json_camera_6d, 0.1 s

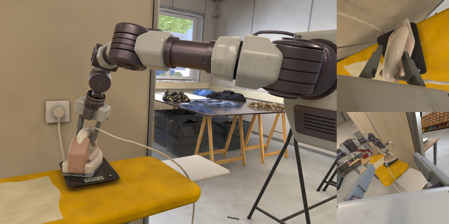R 367 -114 1051, -100 1 0, 0 1 100, 104. L -296 90 946, -32 87 38, 93 36 -3, 49. Camera 398, 6 -98 -18
{"right": {"position": [0.367, -0.114, 1.051], "rotation": [-0.012, -1.000, 0.009, 0.001, 0.009, 1.000], "gripper": 0.104}, "left": {"position": [-0.296, 0.090, 0.946], "rotation": [0.165, -0.342, 0.925, 0.934, 0.355, -0.035], "gripper": 0.049}}

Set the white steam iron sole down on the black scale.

{"right": {"position": [0.367, -0.115, 1.051], "rotation": [-0.012, -1.000, 0.008, 0.001, 0.008, 1.000], "gripper": 0.104}, "left": {"position": [-0.296, 0.091, 0.946], "rotation": [0.166, -0.343, 0.925, 0.933, 0.357, -0.035], "gripper": 0.055}}
